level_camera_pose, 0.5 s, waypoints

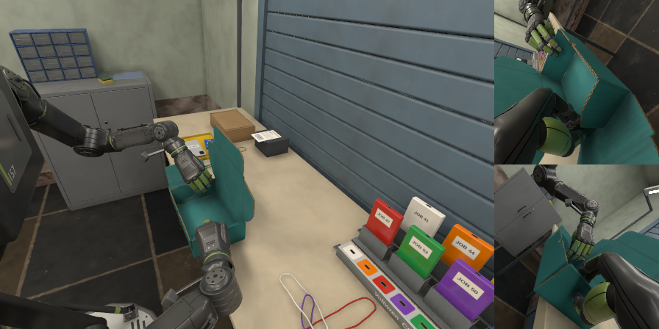R -83 548 465, 4 78 62, -37 -57 73, 8, tips 11 44 118, 23 66 125, 4 68 125, -10 43 56, -22 42 51. L -146 553 692, 38 91 18, -44 0 90, 0, tips 15 -39 123, 21 -51 125, 5 -52 125, -12 -53 120, -27 -53 108. Base. Camera 592, 1 55 84, 100 -2 0
R479637366504578562463443573008t500500500i500500500m500500500r500500500l500500500 L463638423538591518456500590000t500500500i500500500m500500500r500500500l500500500 B500500500

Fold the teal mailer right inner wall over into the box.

R479638366511588547458461582000t507498503i500491497m501489495l500500499 L463638423538591519456500590000t506465480i498524486m500510495r501504498
